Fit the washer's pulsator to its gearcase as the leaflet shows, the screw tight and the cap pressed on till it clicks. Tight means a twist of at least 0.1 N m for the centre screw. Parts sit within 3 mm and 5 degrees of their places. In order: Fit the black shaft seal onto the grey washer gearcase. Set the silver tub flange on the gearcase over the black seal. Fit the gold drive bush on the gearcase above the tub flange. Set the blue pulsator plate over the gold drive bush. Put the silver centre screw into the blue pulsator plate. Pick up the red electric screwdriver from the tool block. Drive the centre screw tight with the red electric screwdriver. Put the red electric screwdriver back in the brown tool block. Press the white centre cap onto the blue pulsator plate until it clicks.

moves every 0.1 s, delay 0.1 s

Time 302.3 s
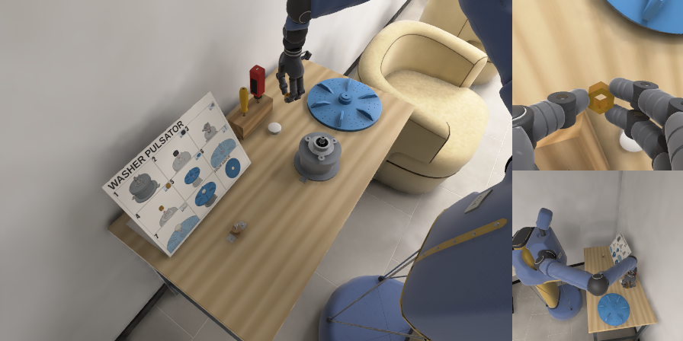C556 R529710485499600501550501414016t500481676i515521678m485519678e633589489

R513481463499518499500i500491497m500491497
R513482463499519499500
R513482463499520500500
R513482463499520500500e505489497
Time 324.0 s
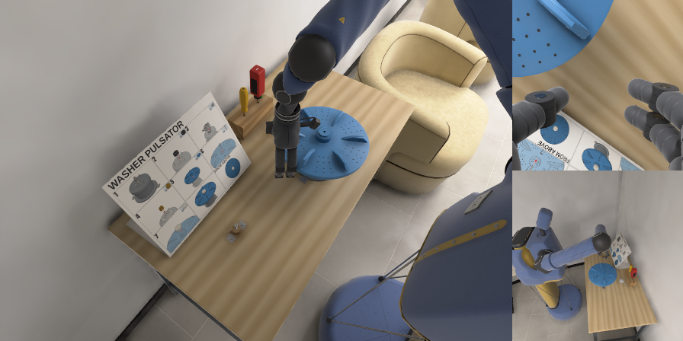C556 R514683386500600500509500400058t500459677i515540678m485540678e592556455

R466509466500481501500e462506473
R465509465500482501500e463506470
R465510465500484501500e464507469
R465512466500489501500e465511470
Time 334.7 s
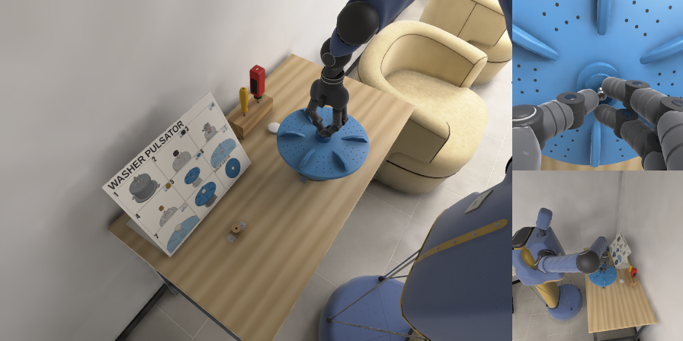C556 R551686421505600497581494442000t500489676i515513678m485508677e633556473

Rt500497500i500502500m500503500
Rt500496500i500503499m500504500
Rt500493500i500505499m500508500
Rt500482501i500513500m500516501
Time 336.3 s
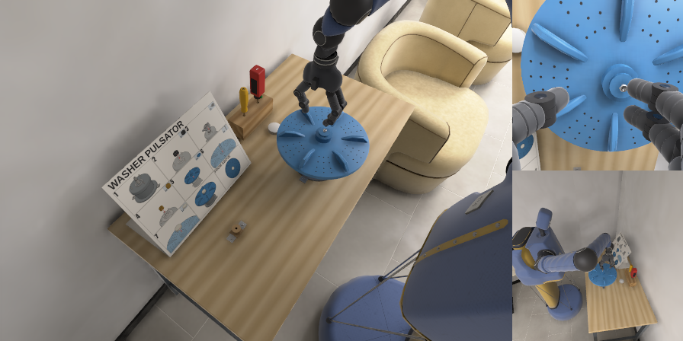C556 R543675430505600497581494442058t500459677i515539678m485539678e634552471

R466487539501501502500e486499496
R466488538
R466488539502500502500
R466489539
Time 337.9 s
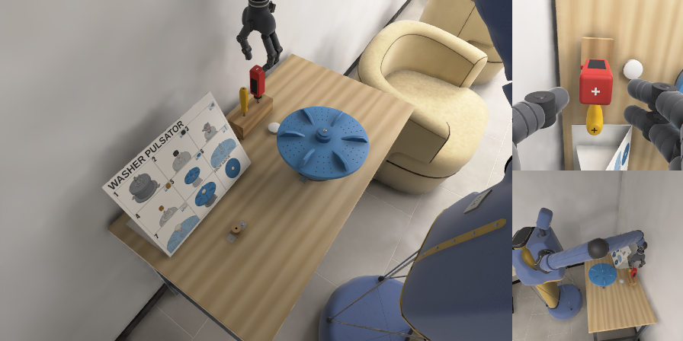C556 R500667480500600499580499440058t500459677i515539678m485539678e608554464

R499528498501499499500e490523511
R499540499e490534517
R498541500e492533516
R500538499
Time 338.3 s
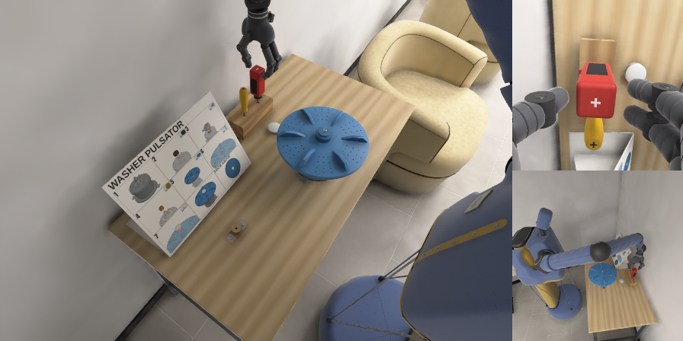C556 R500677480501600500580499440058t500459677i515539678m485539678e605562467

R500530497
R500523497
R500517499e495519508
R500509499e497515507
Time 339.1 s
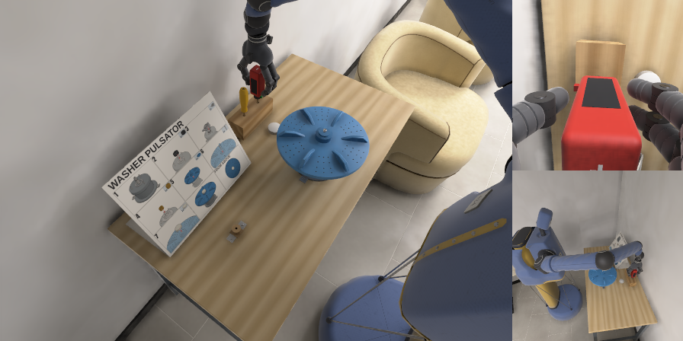C556 R499695481501600500580499440058t500459677i515539678m485539678e604573473

R500498498t500505500i500495500m500495500
Rt500505500m500495500
Rt500505500i500495500m500495500
Rt500505500i500495500m500495500
Rt500505500i500495500m500495500
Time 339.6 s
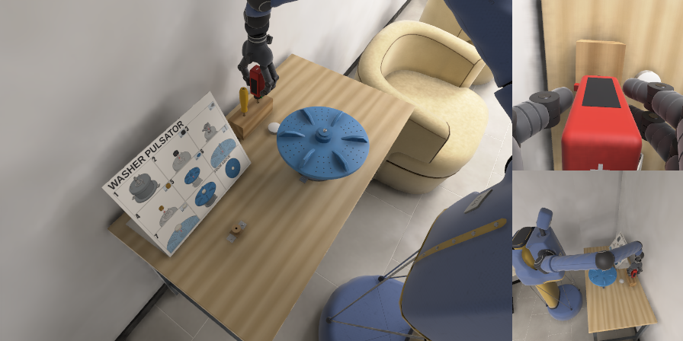C556 R499694481501600500580499440048t500464677i515534678m485534678e603573473

Rt500505500i500495500m500495500
Rt500505500i500501500m500500499
Rt500505499i500497499m500496499
Rt500516494i500487496m500487496
Rt500526489i500477493m500477493
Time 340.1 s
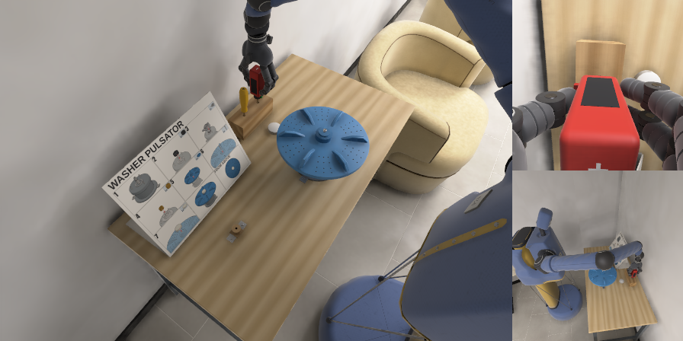C556 R499694481501600500580499440039t500470677i515532678m485532678e603573473

Rt500529488i500475492m500475492
R501495499t500529488m500475492
R500483499
R500468498
R500453498
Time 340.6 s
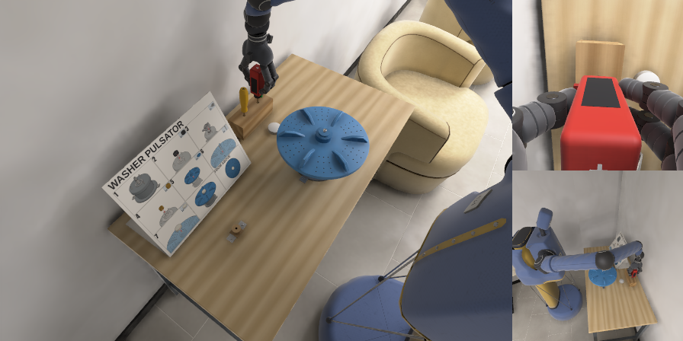C556 R499693481501600500580499440036t500471676i515529677m485529678e604572473

R501444497
R506443492e506472486
R511446486
R520454477
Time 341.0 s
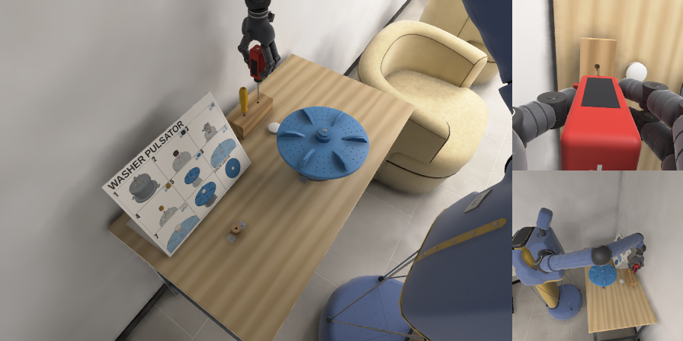C556 R500674480501600500580500440035t500471676i515529677m485529678e608561468

R528462469
R532470463e529481499
R534475460e530474492
R535479457e531475492
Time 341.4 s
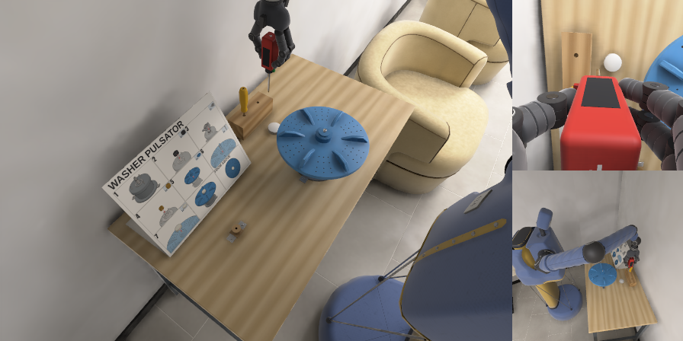C556 R511656468500600501580500440035t500471676i515529677m485529678e620551467

R537482456e531484497
R537484457e531491501
R537484458499500500500e530493501
R537485458e529494501
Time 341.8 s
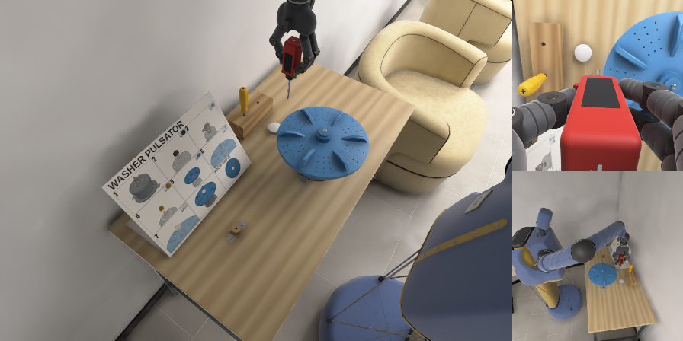C556 R526648450500600501580501440035t500471676i515529677m485529678e634543464

R537486457e527495501
R535489458e524497501
R533493460e521499502
R528501466e516502504
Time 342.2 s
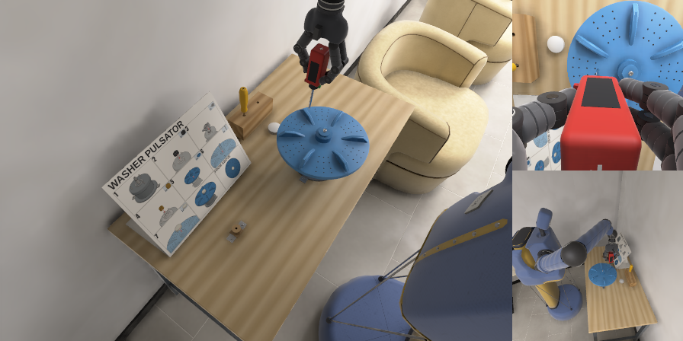C556 R542643433499600501580501440035t500471676i515529677m485529678e647540464

R522508474e510505506
R513512483e504508507
R506513491e500509508
R502508496e500507506
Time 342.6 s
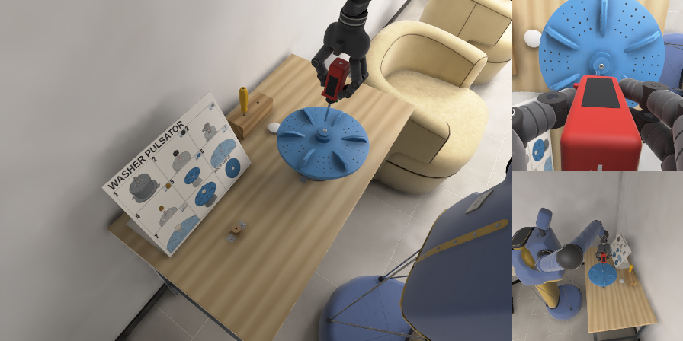C556 R551646423500600501580501440035t500471676i515529677m485529678e651540465

R501502497e501504504
R501499497499500500500e502502502
hold
hold
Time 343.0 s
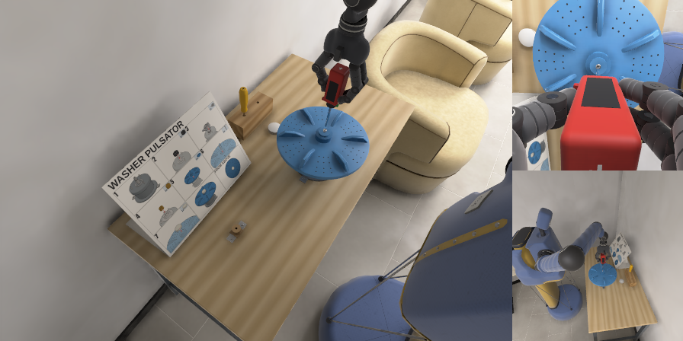C556 R552649422500600500580500440035t500471676i515529677m485529678e651542466

R500498499
hold
R500500499
R501502500
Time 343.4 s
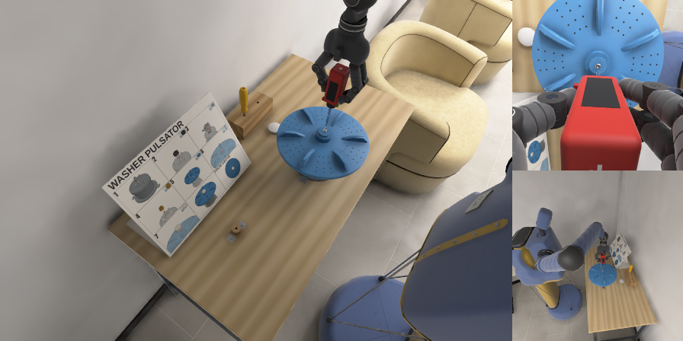C556 R552649422500600500580500440035t500471676i515529677m485529678e651542466

R501503499
R501502499
R500501498
R500500498
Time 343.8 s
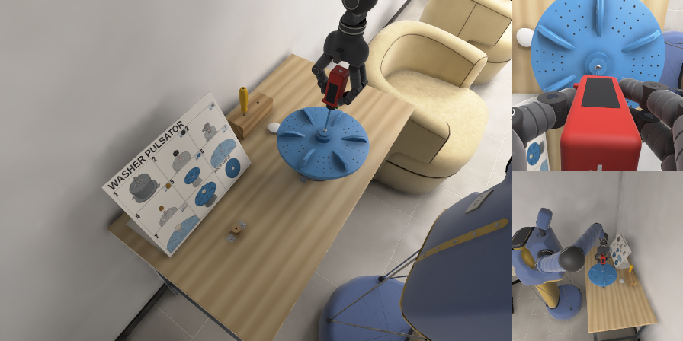C556 R552651422500600500580500440035t500471676i515529677m485529678e650543467

R500500498
R500501499
R500501499
R500501499
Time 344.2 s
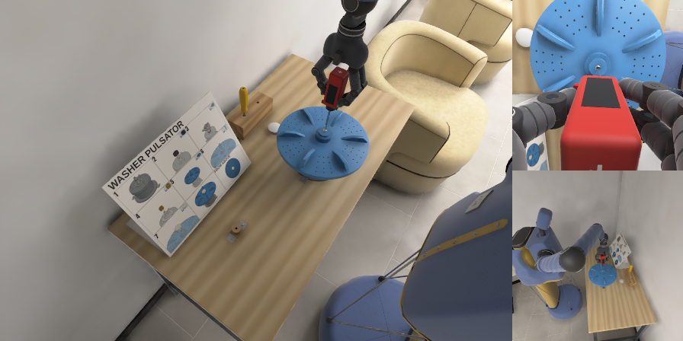C556 R552652422500600500580500440035t500471676i515529677m485529678e650543468

R500502498
R500503498
R500498498
hold
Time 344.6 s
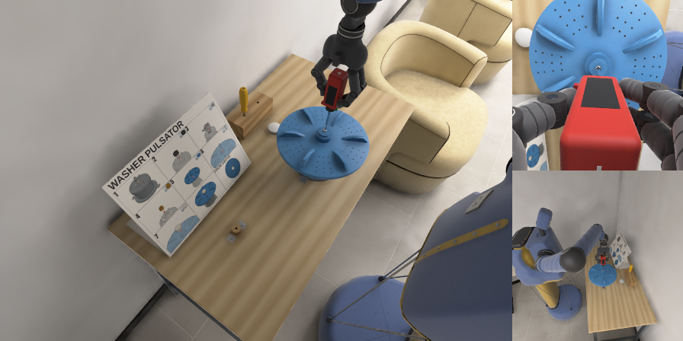C556 R552653422500600500580500440035t500472676i515529677m485529678e650544468

R500498499
hold
hold
hold
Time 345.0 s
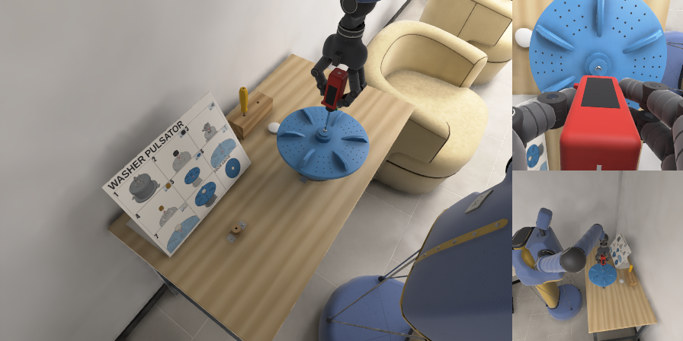C556 R552653422500600499580500440035t500471676i515529677m485529678e650544468

hold
R500500498
R500503498
R500504498
R501504499
R501504499500501500500
hold
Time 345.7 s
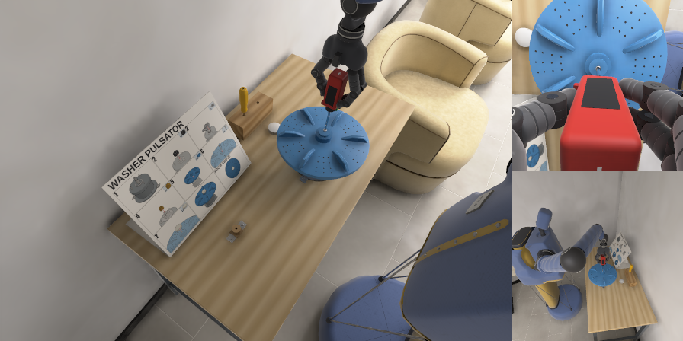C556 R552653422500600500580500440035t500472676i515529677m485529678e649544468

hold
hold
hold
hold
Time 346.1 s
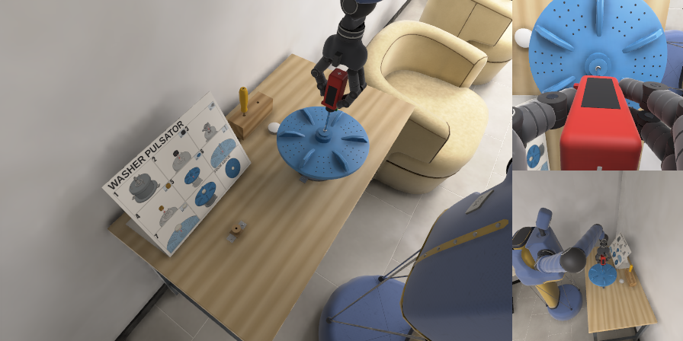C556 R552653422500600499580500440035t500472676i515529677m485529678e649544468

hold
R500502498500501500500
R500503498
hold
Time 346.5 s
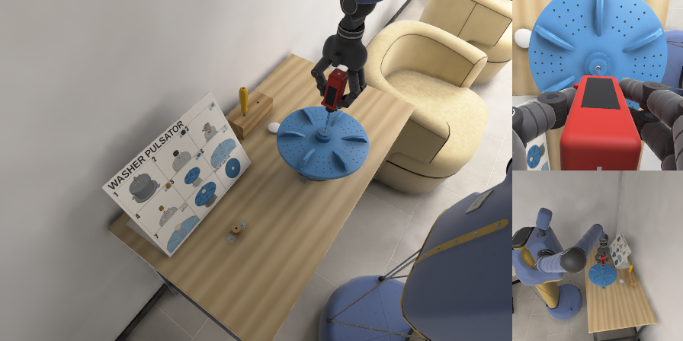C556 R552653422500600499579500439035t500472676i515529677m485529678e649544468

hold
R501503499
hold
R501503499501501500500
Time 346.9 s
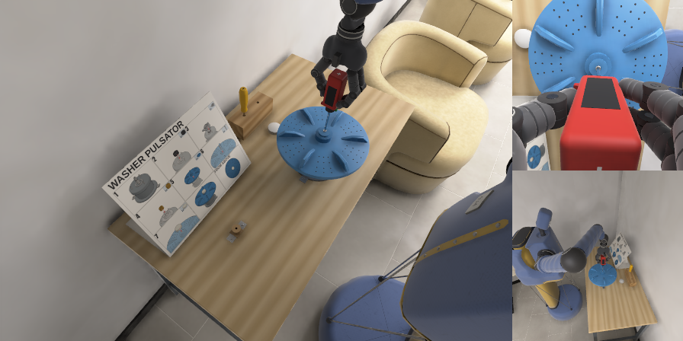C556 R552654422500600499579500439035t500472676i515529677m485529678e649545469

hold
R500503498
hold
hold
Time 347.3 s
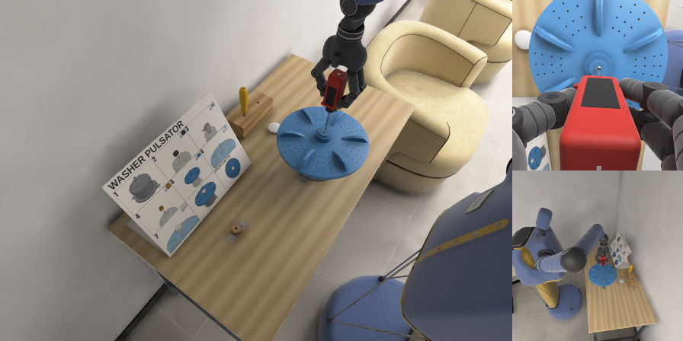C556 R552654422500600500579500438035t500472676i515529677m485529678e649544468

R501503499500501501500
hold
R501503498
R500504498
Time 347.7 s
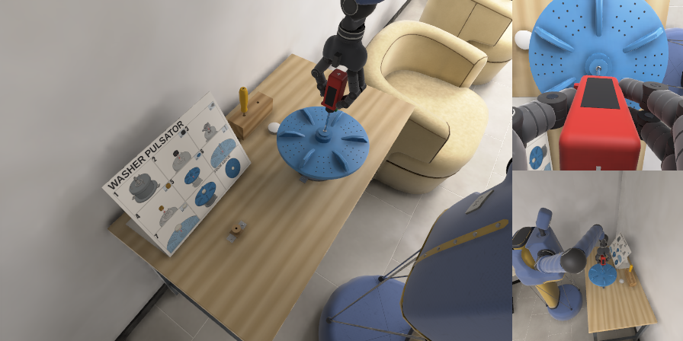C556 R552654422500600499578500438035t500472676i515529677m485529678e649545469

hold
hold
R501503499500501500500
hold
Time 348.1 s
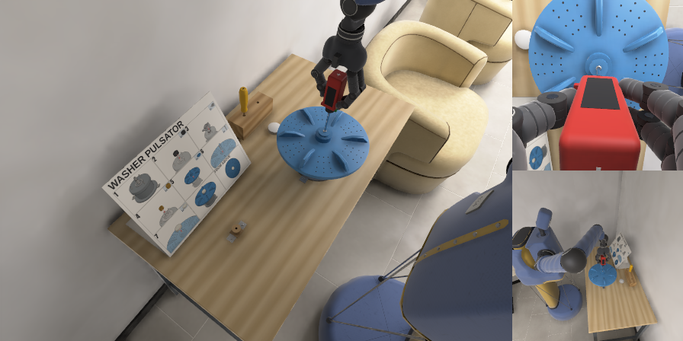C556 R552654422500600500578500438035t500472676i515529677m485529678e649545469

hold
hold
R500503498
hold
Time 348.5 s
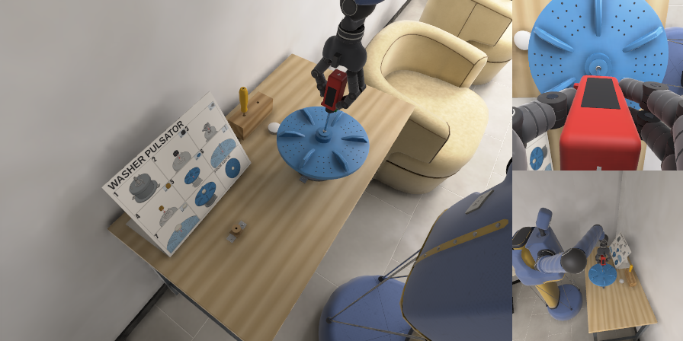C556 R552654422500600499578500437035t500472676i515529677m485529678e649545469

hold
R501503499501501500500
hold
R501503498
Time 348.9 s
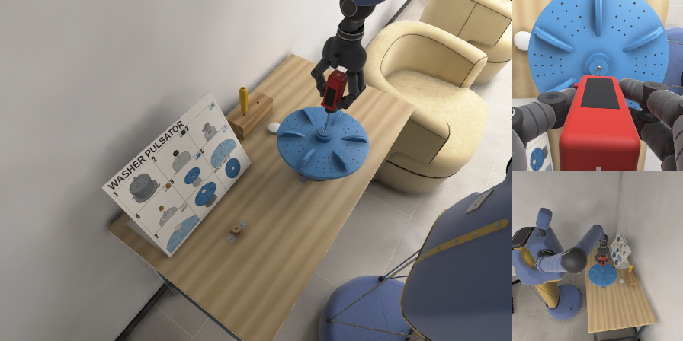C556 R552654422500600500577500437035t500472676i515529677m485530678e649545469

hold
R500503499500501500500
R500498498500500500500
hold
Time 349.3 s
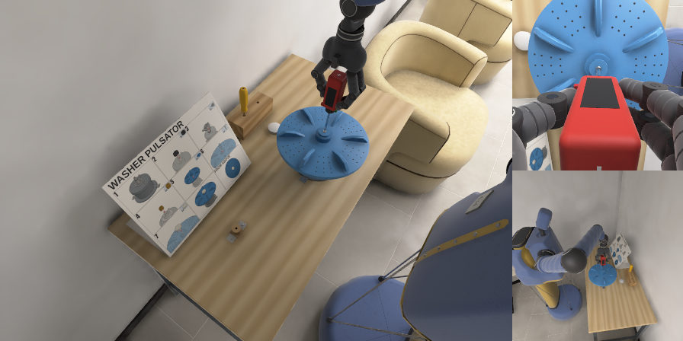C556 R552654422500600500578500437035t500472676i515529677m485530678e649545469

hold
hold
hold
R500484499
R497471502
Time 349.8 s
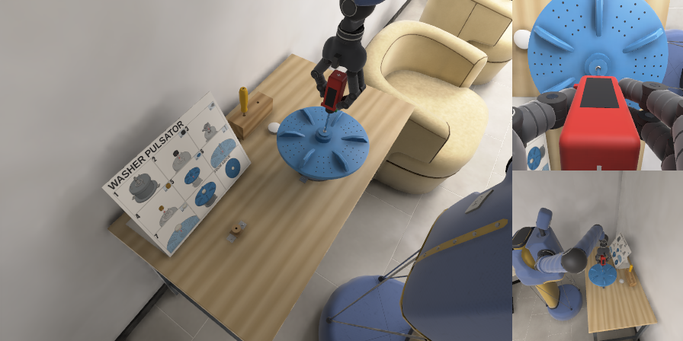C556 R552654422500600500579499439036t500471676i515529677m485530678e649545469

R486466513e505480485
R475476525e495478481
R466491535e484490489
R463502540e477502498
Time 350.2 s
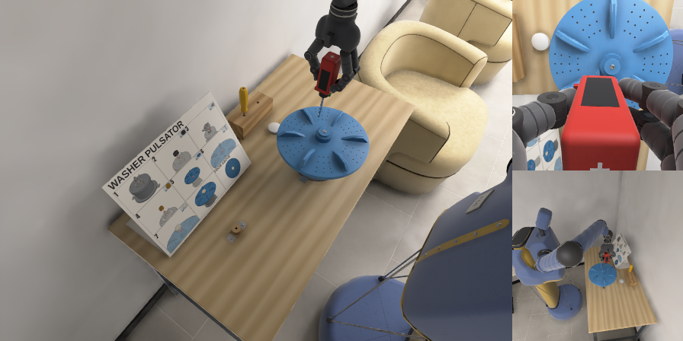C556 R545644430500600499578500437036t500471676i515529678m485530678e649538463

R463509541e474507502
R465510539e473509503
R465510538e471510503
R465511537502500501500e469511502
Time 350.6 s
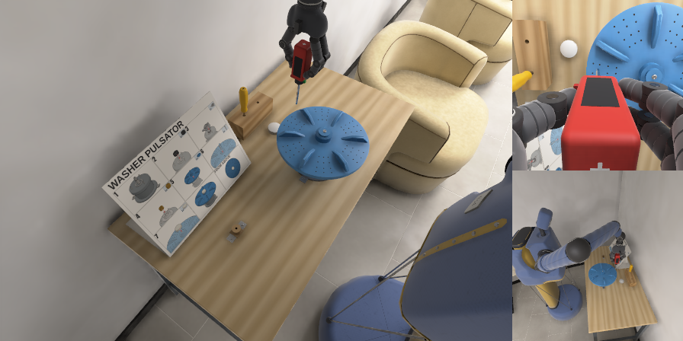C556 R529648448501600499578499437036t500471676i515529678m485530678e638539462

R465512537e468517505
R465514538
R466517538
R467520536
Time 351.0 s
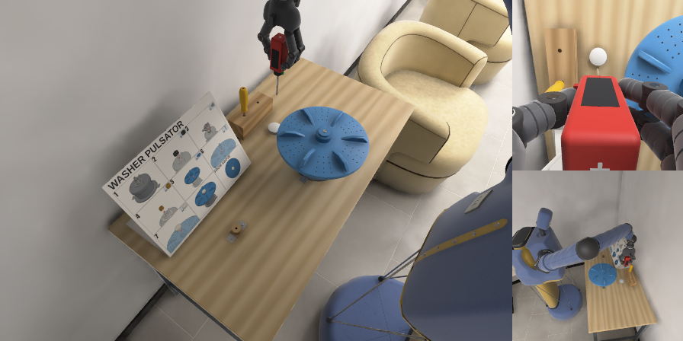C556 R514654465501600499578499437036t500471676i515529678m485530678e624545463

R470523531
R475526526
R482528518
R489528511
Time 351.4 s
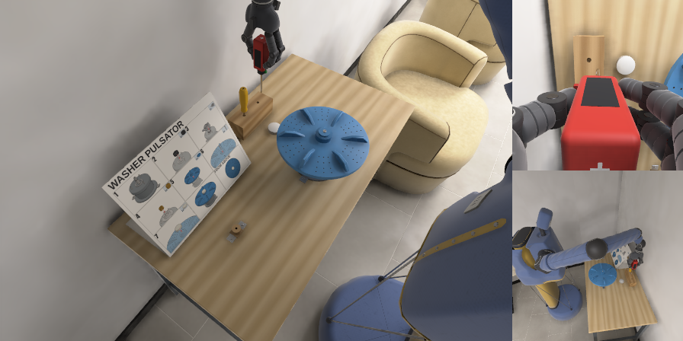C556 R502664478501600499578499437035t500471676i515529678m485530678e611553464

R495523505e490515505
R499517501
R500508498
R500502498
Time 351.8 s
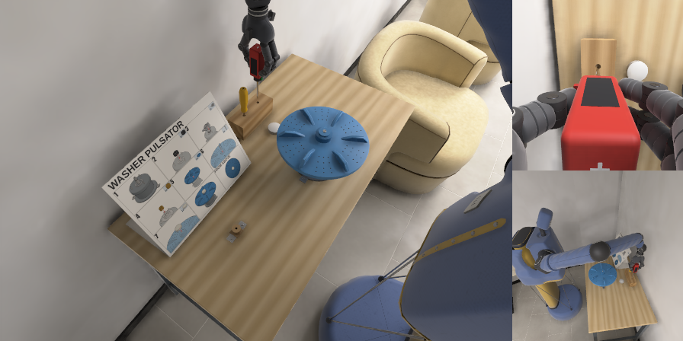C556 R500674481500600500578500437035t500471676i515529678m485530678e607559466

hold
hold
R500501498500499500500
R501505498500498499500
R501507498
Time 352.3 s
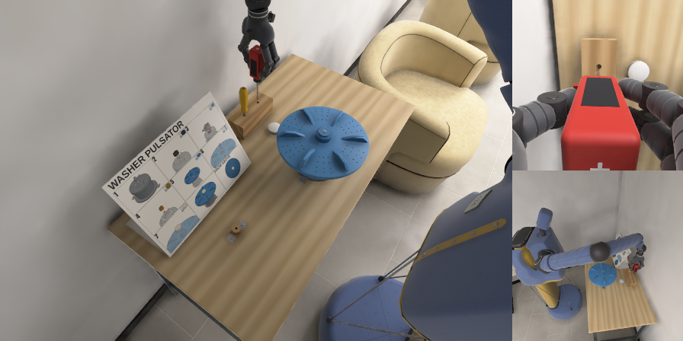C556 R499675481500600500578500438035t500471676i515529678m485530678e607559466

R500505498e496513506
R500506498e498517510
R501509499e498517510
R501513499
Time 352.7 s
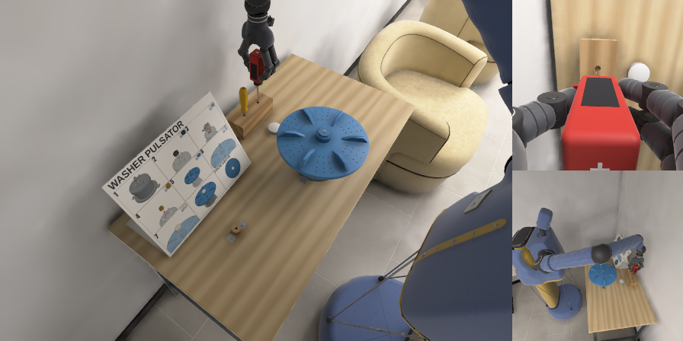C556 R499679480501600500579499439035t500471676i515529678m485530678e606563469

R501517499
R500519498
R500518498
R500515499
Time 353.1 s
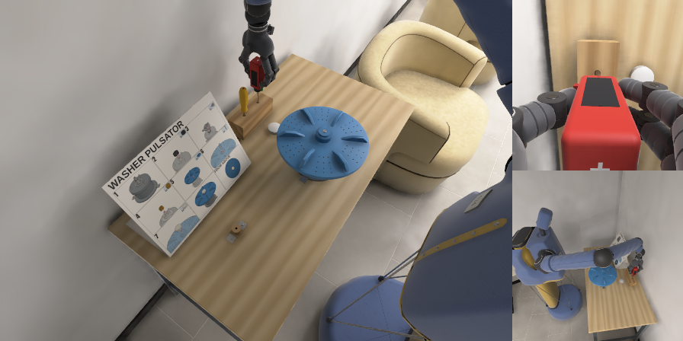C556 R500687480501600500579499439035t500471676i515529678m485530678e605569471

R500513499
R500509498
R500505498
hold
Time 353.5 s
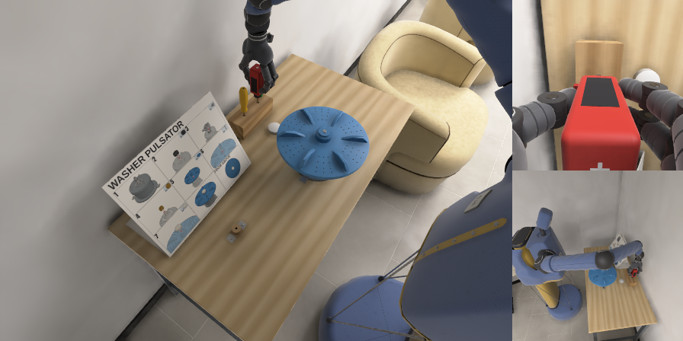C556 R499693481501600500579499439035t500471676i515529678m485530678e604572473

R501498499
hold
hold
R500499498t500522491i500482494m500481494
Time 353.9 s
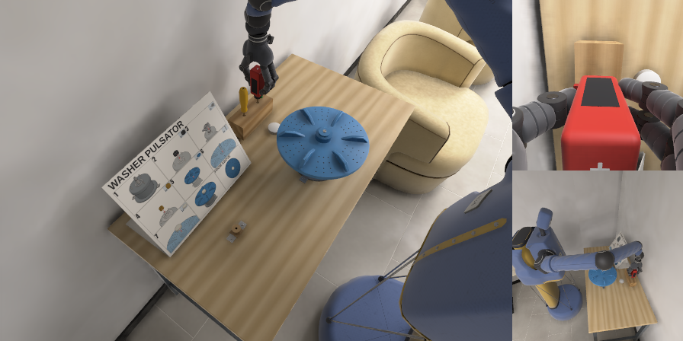C556 R500694481501600500579499439035t500471676i515529678m485530678e604573473

Rt500508498i500494499m500493499
Rt500499500i500501500m500501500
Rt500498500i500502500m500502500
R500499499t500497500i500503500m500503500
Rt500496500i500504500m500504500
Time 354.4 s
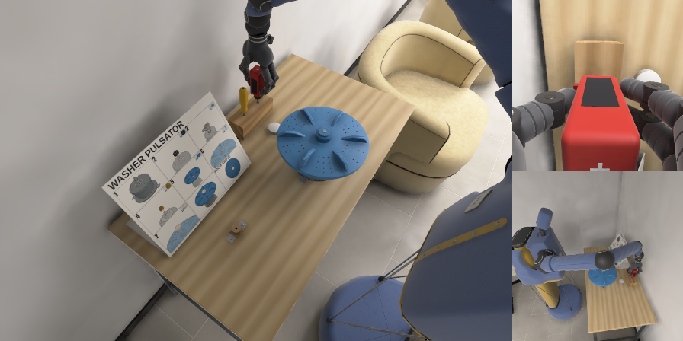C556 R500694480501600500579499439040t500469676i515531678m485532679e604573473

Rt500487500i500512500m500511500
Ri500510500
Rm500507499
Rt500497500
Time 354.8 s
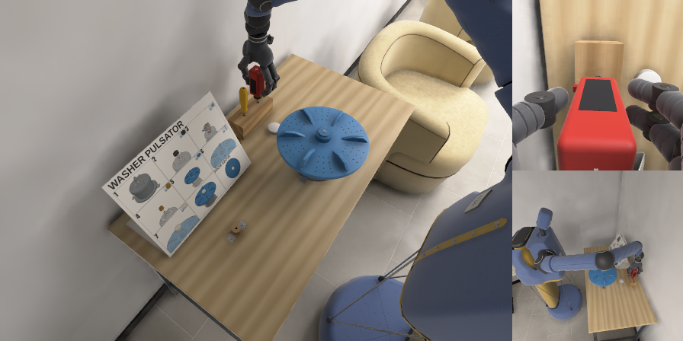C556 R500694481501600500579499439061t500458676i515541678m485541679e604573473

R500496498
R500484498
R500469499
R501455499e503478489
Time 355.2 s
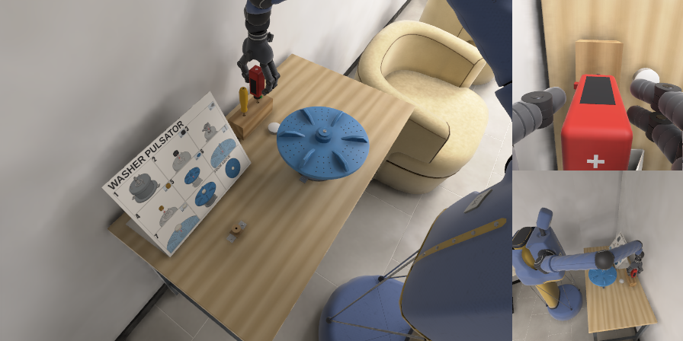C556 R499691481501600500579499439064t500456676i515542678m485543678e604572473

R501447497
R502445495500499500500
R504450494500498500500
R507466491500491499500
